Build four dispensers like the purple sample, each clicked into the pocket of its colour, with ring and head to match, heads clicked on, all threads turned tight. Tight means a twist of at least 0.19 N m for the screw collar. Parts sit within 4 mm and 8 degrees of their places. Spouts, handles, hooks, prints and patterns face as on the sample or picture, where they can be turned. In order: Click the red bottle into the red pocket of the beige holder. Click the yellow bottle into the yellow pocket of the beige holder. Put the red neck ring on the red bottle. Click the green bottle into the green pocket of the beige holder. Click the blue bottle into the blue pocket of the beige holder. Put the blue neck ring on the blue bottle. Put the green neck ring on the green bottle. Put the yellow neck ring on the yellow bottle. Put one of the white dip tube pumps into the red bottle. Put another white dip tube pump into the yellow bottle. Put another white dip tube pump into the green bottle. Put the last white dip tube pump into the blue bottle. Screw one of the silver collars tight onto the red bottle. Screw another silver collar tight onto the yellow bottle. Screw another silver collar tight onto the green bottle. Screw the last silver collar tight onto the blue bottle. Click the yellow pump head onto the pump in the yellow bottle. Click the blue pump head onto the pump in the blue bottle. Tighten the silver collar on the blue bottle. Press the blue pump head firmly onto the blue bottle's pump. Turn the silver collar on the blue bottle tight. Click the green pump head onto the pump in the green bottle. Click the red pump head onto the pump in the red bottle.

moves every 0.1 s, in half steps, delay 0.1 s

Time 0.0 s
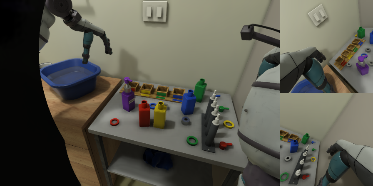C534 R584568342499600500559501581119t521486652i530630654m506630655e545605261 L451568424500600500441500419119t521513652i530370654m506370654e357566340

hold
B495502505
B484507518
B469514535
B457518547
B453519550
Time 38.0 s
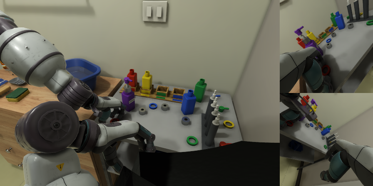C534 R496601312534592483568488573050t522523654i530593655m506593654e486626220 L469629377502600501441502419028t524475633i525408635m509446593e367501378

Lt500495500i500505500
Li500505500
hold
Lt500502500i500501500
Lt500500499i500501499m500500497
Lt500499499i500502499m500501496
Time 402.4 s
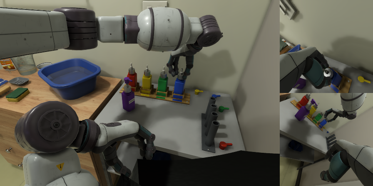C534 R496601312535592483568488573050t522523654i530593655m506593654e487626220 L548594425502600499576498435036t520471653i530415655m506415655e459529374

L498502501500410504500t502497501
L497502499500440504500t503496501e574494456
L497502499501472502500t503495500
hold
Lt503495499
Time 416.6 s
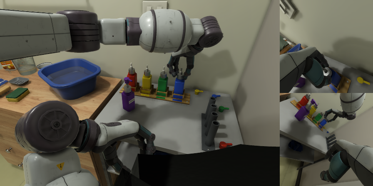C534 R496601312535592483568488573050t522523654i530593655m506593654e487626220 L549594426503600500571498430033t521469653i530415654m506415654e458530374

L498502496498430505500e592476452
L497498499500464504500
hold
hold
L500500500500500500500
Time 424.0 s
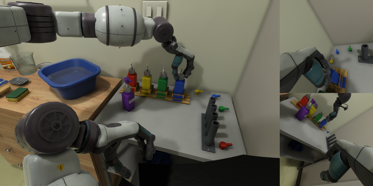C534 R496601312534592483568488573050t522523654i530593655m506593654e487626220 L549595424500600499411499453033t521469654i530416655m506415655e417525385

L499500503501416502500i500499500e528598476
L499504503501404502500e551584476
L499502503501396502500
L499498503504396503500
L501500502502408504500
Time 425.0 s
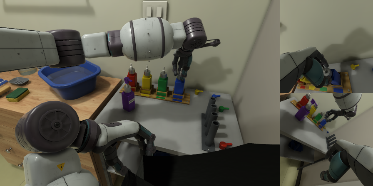C534 R496601312534592483568488573050t522523654i530593655m506593654e487626220 L549595425500600500512500401034t521470653i530415655m506415655e438544377

hold
Lt500496500i500503500m500503500
L502500499t500495500i500505500m500505500
L504500498t500495500m500505500
L502500499500502500500t500501500i500501500m500505500
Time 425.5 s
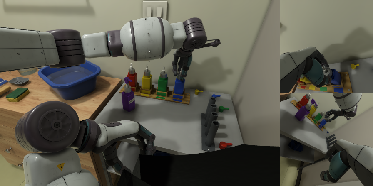C534 R496601312534592483568488573050t522523654i530593655m506593654e487626220 L549595425500600500512500401029t521467653i530417655m506418655e438544377

L500500500500504500500t500501500m500505500
L500500500500510500500i500499500m500505500
L500500500500522500500m500505500
L500500500500538500500m500505500
L500500500500550500500t500495499i500503499m500501499
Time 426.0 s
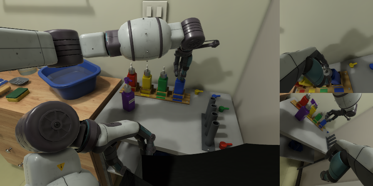C534 R496601312534592483568488573050t522523654i530593655m506593654e487626220 L549595425499600500496500400027t521468654i530417655m506426655e434544378

L500500500499556498500t501488497i500507498m500501498e446492512
L499500498499556498500t501481495i500511497m500502498
L499498498499556498500t502480495i500513497m500504498
L501500497499556498500
L500498500499556498500t502483496i499514497e460492508
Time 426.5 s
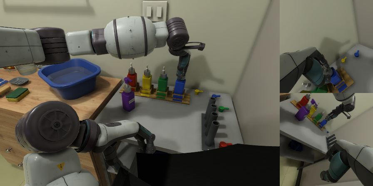C534 R496601312534592483568488573050t522523654i530593655m506593654e487626220 L549595425499600500453499412021t521464653i530417655m506428653e425543380

L500498500499556498500i499515496m501503499
L500498500499556498500
L500498500499556498500
L500498500499556498500e487490502
L501498497499556498500
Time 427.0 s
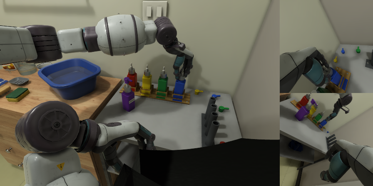C534 R496601312534592483568488573050t522523654i530593655m506593654e487626220 L549595424499600501417500445020t522464653i530417655m506428653e417541381

L500498500499556498500
L499500498497556499500
L499500498498556501500
L502500499500546500500
L502500499500526500500
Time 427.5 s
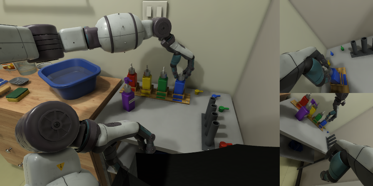C534 R496601312534592483568488573050t522523654i530593655m506593654e487626220 L549595424500600501400500491020t522464653i530417655m506428653e419541381

hold
hold
Lt501487496i499512496
L500500500498498501500t500495499i500505499m500501500
L500500500498492501500t500501500i500499500m500499500
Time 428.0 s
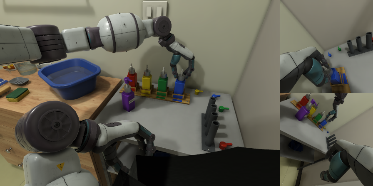C534 R496601312534592483568488573050t522523654i530593655m506593654e487626220 L549595424500600500400500498021t522464653i530417655m506428653e421541381

L499500498500484500500
L497500499500462500500i500499500m500498500
L498500501500440500500t501500500i500499500
L498498501500430500500t501502500i500497500m500497500
L502498499500426500500t501505500i500495500m500493501
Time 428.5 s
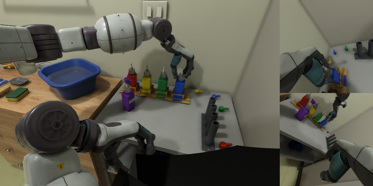C534 R495601312534592483568488573050t522523654i530593655m506593654e487626220 L549595424500600499408499461026t522466653i530414655m506426653e416541381

L501500502500424500500t500504500i500497500m500490501
L501502502500418500500t500502500i499500500
L499502503501410502500i500503499m500495500
L501500502501404502500t500499500i500504499m500498500
L501498502501398502500i500503500e582510486
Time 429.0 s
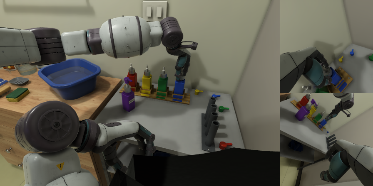C534 R495601312534592483568488573050t522523654i530593655m506593654e487626220 L549595425500600498452499412035t522470653i530413655m506416654e421543380

L501498502501402502500
L499498503504412503500
L498500501502436504500e570500484
L500500500502468504500
hold
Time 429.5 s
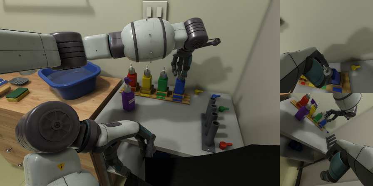C534 R496601312534592483568488573050t522523654i530593655m506593654e487626220 L549595425501600499523499403033t522469653i530415655m506415654e441545376

hold
hold
hold
L507500501
L514500502
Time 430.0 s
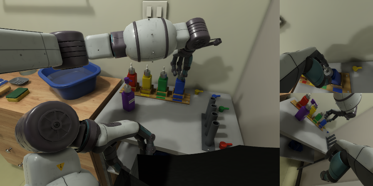C534 R496601312534592483568488573050t522523654i530593655m506593654e487626220 L549595425501600500523500403033t522469653i530415655m506415654e441545376

L512500501
hold
hold
hold
hold
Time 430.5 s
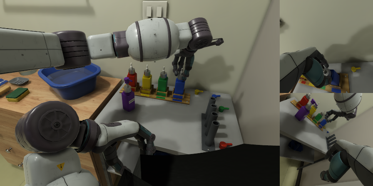C534 R496601312534592483568488573050t522523654i530593655m506593654e487626220 L551595425500600500523500403033t522469653i530415655m506415654e443545375

Lt500499500i500502500
Lt500496500i500506500m500504500
Lt500495500
L500500500500502500500i500506500m500504500
L500500500500508500500t499501500m500499500
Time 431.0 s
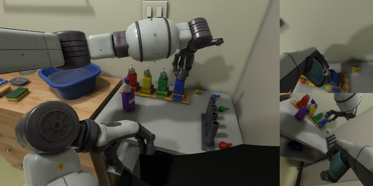C534 R496601312534592483568488573050t522523654i530593655m506593654e487626220 L551595425501600500523500403027t522466654i530420655m506418654e443545375

L500500500500516500500t500493498i500505498m500501499
L500500500500532500500t501486496i500508497m500504499
L499500498500546500500t501485496
L497498499499554498500t501489497i500507498m500503499e441494515
L497498499499556498500t501488497i499508498m500503499
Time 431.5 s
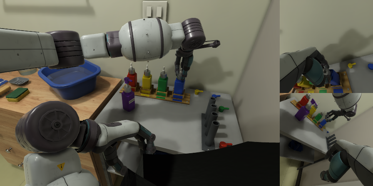C534 R496601312534592483568488573050t522523654i530593655m506593654e487626220 L551595425500600500497500400024t522465653i530422654m506419654e437545377

L498498501499556498500t501486497i499509498m500504499
L499500498499556498500t501484496i499510497m500505498
L498498501499556498500t501482495i500512496e450490511
L497498499499558498500
L498498501499556498500
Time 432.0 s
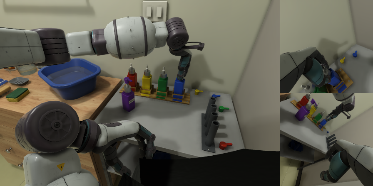C534 R496601312534592483568488573050t522523654i530593655m506593654e487626220 L551595425499600500449499414023t522465653i530422654m505419654e425543380

L498498501499556498500
L498498501499556498500
L498498501499556498500e480488505
L498498501499556498500
L498498501499556498500
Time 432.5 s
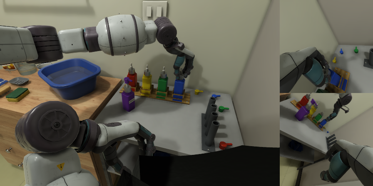C534 R496601312534592483568488573050t522523654i530593655m506593654e487626220 L550595424499600500412499453023t522465653i530423654m505419654e417541381

L498498501499556498500
L498498501499554498500
L500498500499534498500
L500498500500514500500
Lt500486496i499509497
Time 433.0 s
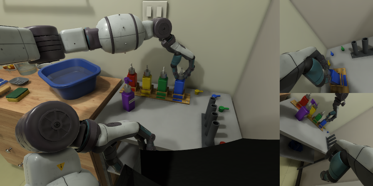C534 R496601312534592483568488573050t522523654i530593655m506593654e487626220 L550595424500600500401500486023t522464653i531423654m505419654e419542381

Lt500489497i499507498m501504499
Lt500491498i499505499m501503499
Lt500497500i500502500m500501500
L500498500498500501500t500500499i501500500m499500500
Lt500500499m500499500
Lt500500499i500499500
Lt500501500m500499499
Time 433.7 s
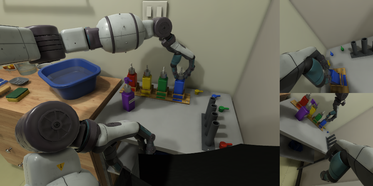C534 R496601312534592483568488573050t522523654i530593655m506593654e487626220 L550595424500600499401500487026t522466653i531422655m505418654e420541381

Lt500502500i499497499m500497499
Lt500506501i499491500m500494500
Lt499505501i499490500m500495501
Li500494501m500498501
Lt499501500i500499500
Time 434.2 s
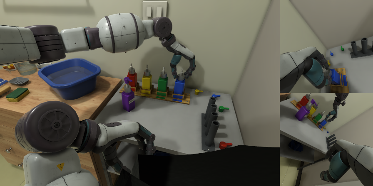C534 R496601312534592483568488573050t522523654i530593655m506593654e487626220 L550595424500600499401499487039t522471653i530412655m505412654e420541381

hold
hold
hold
L497498499
hold
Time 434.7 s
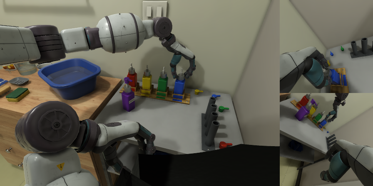C534 R496601312534592483568488573050t522523654i530593655m506593654e487626220 L550595424500600499401499487038t521472653i530413655m505413655e420541381

hold
hold
hold
L500500500500470500500t500498500i500502500m500502500e488506499
L501500502500440500500t500497500m500501500
L500500500502426499500t501491498i500505499m500503499
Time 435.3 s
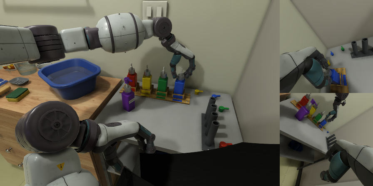C534 R496601312534592483568488573050t522523654i530593655m506593654e487626220 L550595424499600499402499480038t521472653i530413655m505413655e419542381

L500500500502424499500t500499500i500501500m500501500
L500500500500422500500t500495499i500504499m500503499
L501502502500414500500t500492499i500506499m501503500
L502500504501406502500t500492498e554508492
L501502502502400504500t501495499i500504499
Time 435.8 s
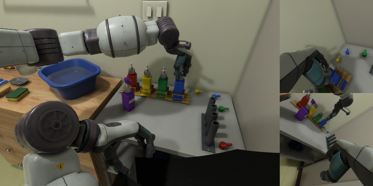C534 R496601312534592483568488573050t522523654i530593655m506593654e487626220 L549595425501600498445499417027t521465652i530418654m506417654e422545380

L501500502502394504500t501498500i499503500m500501500e594506484
L501502502502398504500t501500500i499502500
L499502503502408504500t501501500i499501500m499500500
L498502501502434504500m500499500e574500478
L498502501502468504500i500499500
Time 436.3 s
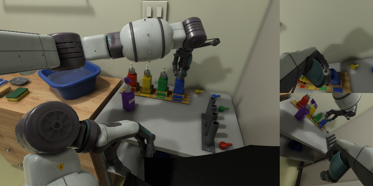C534 R496601312534592483568488573050t522523654i530593655m506593654e487626220 L549595425501600499520498402027t521466653i530418654m506418654e441547376

Lt500500501
hold
Lm500499500
Lt500496499i500502500m499500500
Lt500493498i500504499m500502500
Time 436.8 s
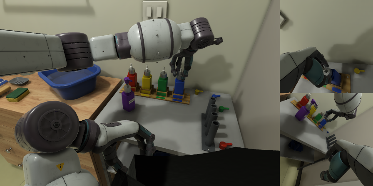C534 R495601312534592483568488573050t522523654i530593655m506593654e487626220 L549595425500600500533500406030t522468654i530417654m506417654e446546374

Lt500492498i500505499
Li500505499m500503500
L500500500500504500500t501493499i500505499
L500500500500510500500
L500500500500524500500t501492499i500506499
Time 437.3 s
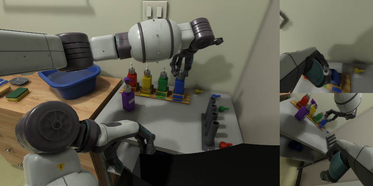C534 R496601312534592483568488573050t522523654i530593655m506593654e487626220 L549595425500600500533500405026t521466653i530418654m506420654e445546374

L500500500502540499500m500501500
L498500501502552499500t501491498i500507498
L499500498500556500500t501490497i500509498m500502499e440492518
L499500498499556498500t501488497i500510498m500503499
L500498500499556498500t501486496i499511497
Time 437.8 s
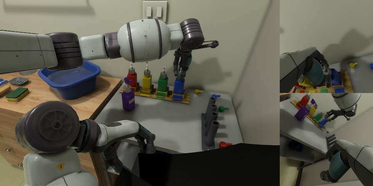C534 R496601312534592483568488573050t522523654i530593655m506593654e487626220 L549595425499600501498501400025t522465653i530417654m506421654e435546377

L500498500499556498500t501485496i499513497
L500498500499556498500t502483495i499514496m500503499e451490510
L499498498499556498500
L499498498499556498500
L499498498499556498500
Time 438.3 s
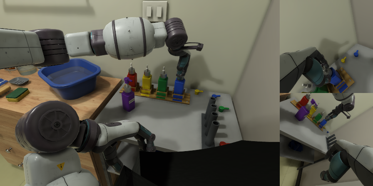C534 R496601312534592483568488573050t522523654i530593655m506593654e487626220 L549595425499600501450500413024t522464653i530418655m505422654e422544380

L502498499499556498500
L500498500497556499500e480488505
L500498500497556499500
L500498500499558498500
L499498498500558500500t498483495
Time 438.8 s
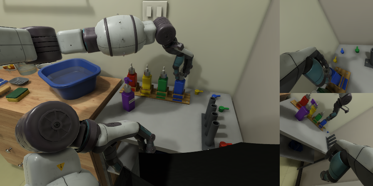C534 R496601312534592483568488573050t522523654i530593655m506593654e487626220 L549595425500600501412500452023t524464653i529418655m505423653e416542381

L500498500500544500500
L502498499497524499500
L500498500497508499500
L500498500t495484495
hold
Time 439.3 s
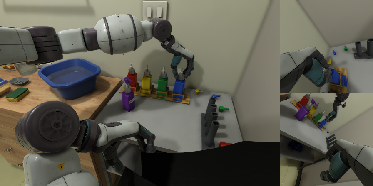C534 R496601312534592483568488573050t522523654i530593655m506593654e487626220 L549595424500600500403500475023t526464653i529418655m505423653e417542381

L500500500
Lt494484495
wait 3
Lt494474491i500520493m501505498
Lt496466487i500526491m501508497
Lt496465486i500527490
L500500500500504500500t496464486i500527490m501509497
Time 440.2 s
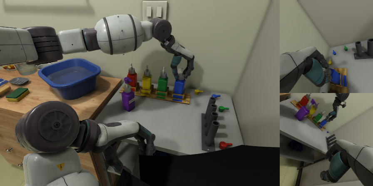C534 R496601312534592483568488573050t522523654i530593655m506593654e487626220 L549595424500600500403500475022t525463653i529419654m505423653e417542381

L500500500500508500500
L500498500500512500500
hold
L500500500500506500500
hold
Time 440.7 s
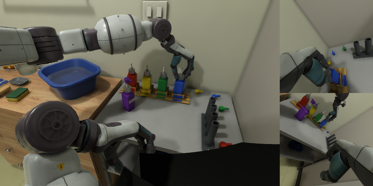C534 R496601312534592483568488573050t522523654i530593655m506593654e487626220 L549595424500600500402500479021t525463653i530419654m505423653e418542381

hold
L500498500500494500500t497473490i500521493m501507497
L502498499500484500500t498491497i500507498m500502499
L502498499500480500500t500501500i500499500m500499500
L502498499498480501500
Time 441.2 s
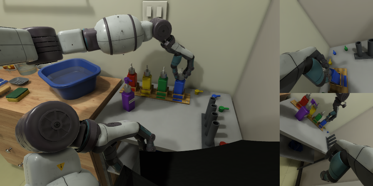C534 R496601312534592483568488573050t522523654i530593655m506593654e487626220 L549595424500600500404501470024t524465653i530418654m505422654e417542381

L502498499498484501500t501500500i499499500m500499500
L502498499500488500500t501500500i500499500
L500498500500492500500t500502500i500497500m500497500
Lt500503500i500496500m500496500
L500500500501498502500
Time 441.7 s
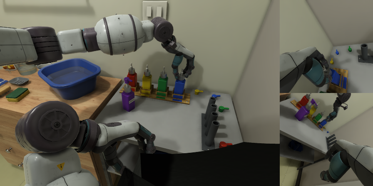C534 R496601312534592483568488573050t522523654i530593655m506593654e487626220 L550595424500600499408500461029t525467653i530415655m505420654e417542381

Li500499500
Lt499501500i500501500m500498500
Lt498501500i500502500
Lt497501500i500502500
Lt498500500
Lt498498500i500502500m501501501
Lt499495500i500505500m501504501
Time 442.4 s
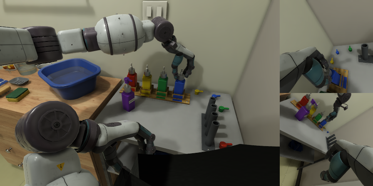C534 R496601312534592483568488573050t522523654i530593655m506593654e487626220 L550595424500600500408500461033t522469653i530415655m505416654e417542381

hold
Lt500496500i500505500m500506500
L500500500500498500500t500501500i500500499m500506500
L500500500500494500500m500506500
L500500500499490498500t501489497i500507498m500503498
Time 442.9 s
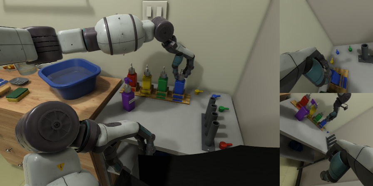C534 R496601312534592483568488573050t522523654i530593655m506593654e487626220 L550595424500600500408500460026t521467654i530419655m506421655e417542381

L500500500500488500500t502474492i499516496m500505496
L498500501500490500500t502473492
L500500500500494500500t503473492i499517495m500508497
Lt504472491i500519494
Lt504472491m501509497
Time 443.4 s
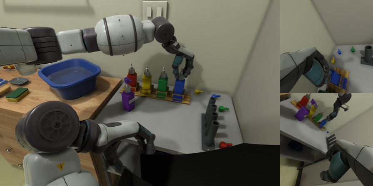C534 R496601312534592483568488573050t522523654i530593655m506593654e487626220 L550595424500600500412500453023t521464653i530420654m505422654e417543381

Lt504471490i499520493m501509496
Lm501510496
Lt504470489i499521493
Lt504469489
Lt504468489i499522493
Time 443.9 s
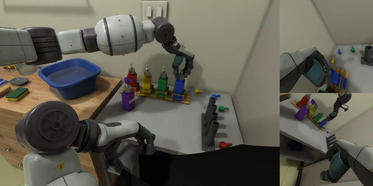C534 R496601312534592483568488573050t522523654i530593655m506593654e487626220 L550595424500600500412500453022t521464653i531420654m506422654e417543381

L500500500500496500500t505467488i498522492e499492503
L500500500500492500500i498523492m501511496
L500500500500490500500t505466487
L500500500500492500500t505465486i499524491m501511495
L500500500500494500500t505464486
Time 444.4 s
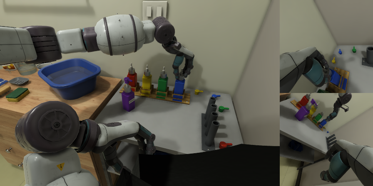C534 R496601312534592483568488573050t522523654i530593655m506593654e487626220 L550595424500600500414500449022t521464653i530420654m506422654e417542381

Li500525491m500512495
Lt505463486
Lt506463485i500526490
hold
hold
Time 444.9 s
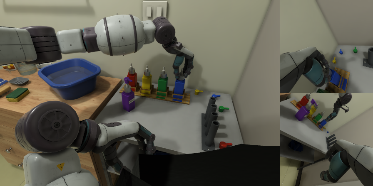C534 R496601312534592483568488573050t522523654i530593655m506593654e487626220 L550595424500600500415500447022t521463653i532421654m505422654e417542381

hold
L500504500
L500510500
L500514500
L500518500
L500524500
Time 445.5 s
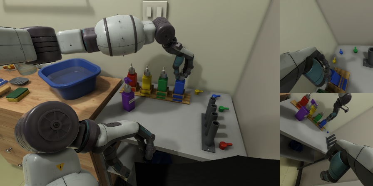C534 R495601312534592483568488573050t522523654i530593655m506593654e487626220 L550595424501600500415501447021t521463653i532421654m505422654e417542381

L500524500
L501526502
Lt505463485i497524491
hold
L500524500499500503500
hold
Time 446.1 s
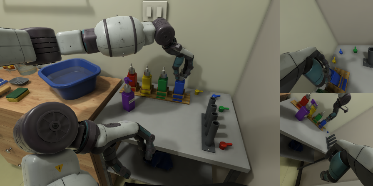C534 R495601312534592483568488573050t522523654i530593655m506593654e487626220 L550596424501600500415501447021t520464653i531421654m505423654e417543381

L499524503
L499522503
L499518503
L499514503
L498510501
L498506501
hold
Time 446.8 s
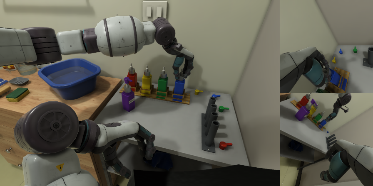C534 R495601312534592483568488573050t522523654i530593655m506593654e487626220 L550596424500600500415500447021t520464653i531421654m505423654e417543381

hold
hold
L500500500500500500500
hold
hold
hold
